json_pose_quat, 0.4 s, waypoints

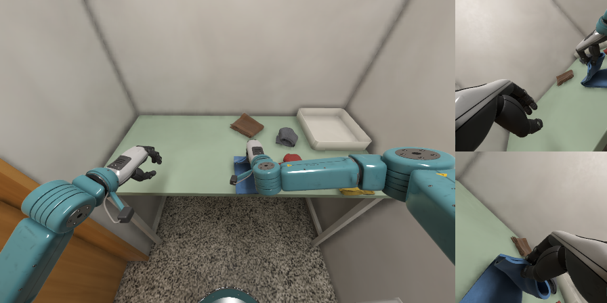R 561 -129 900, 47 -4 -88, 88 -8 47, 1, tips 15 34 126, 22 50 126, 3 50 126. L 469 182 986, 47 -17 -87, -82 30 -50, 20, tips 15 -29 124, 21 -64 125, 4 -64 125. Base. Head -5 46. Camera 148 -7 1366, 69 -6 -72, -9 -100 0
{"right": {"position": [0.561, -0.129, 0.900], "rotation": [0.179, 0.715, 0.656, 0.163], "gripper": 0.001, "thumb": [0.015, 0.034, 0.126], "index": [0.022, 0.050, 0.126], "middle": [0.003, 0.050, 0.126]}, "left": {"position": [0.469, 0.182, 0.986], "rotation": [0.148, -0.555, 0.791, -0.209], "gripper": 0.020, "thumb": [0.015, -0.029, 0.124], "index": [0.021, -0.064, 0.125], "middle": [0.004, -0.064, 0.125]}, "base": [0.000, 0.000, 0.000], "head": [-0.088, 0.803]}

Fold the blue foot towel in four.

{"right": {"position": [0.530, -0.127, 0.877], "rotation": [0.224, 0.702, 0.646, 0.199], "gripper": 0.000, "thumb": [0.019, 0.073, 0.108], "index": [0.018, 0.026, 0.114], "middle": [0.005, 0.039, 0.120]}}
